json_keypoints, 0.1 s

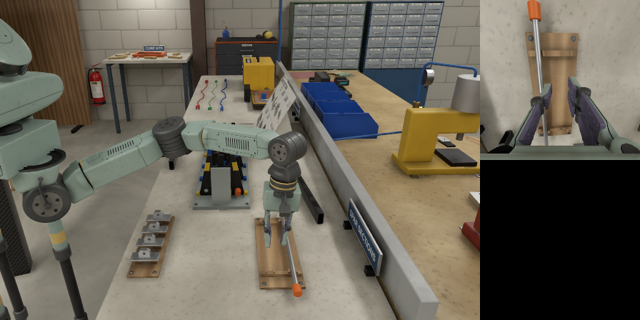R 825 36 80, -8 -1 -100, -98 -18 8, 28. Base. Camera 873 -736 643, -16 90 -41, 98 17 -1
{"arm": {"points": [834.0, 36.4, 200.1, 848.3, 40.0, 78.6, 801.2, 31.5, 82.3]}, "base": [0.0, 0.0, 0.000]}

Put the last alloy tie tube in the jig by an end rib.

{"arm": {"points": [860.1, -9.3, 202.4, 879.5, -4.8, 81.7, 832.3, -13.3, 83.3]}, "base": [0.0, 0.1, 0.000]}
